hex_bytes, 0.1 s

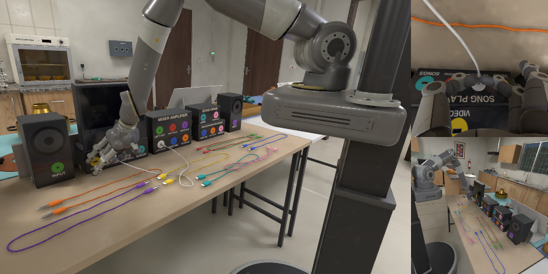R -336 389 830, -39 87 29, -67 -5 -74, 4, tips 0 -16 159, 30 94 177, 0 11 161, -30 94 177. Base. Camera 437, 1 32 95, 100 -4 0

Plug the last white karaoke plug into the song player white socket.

7F07FF80A800800800FFF800800800800800800800800800800800800800800800
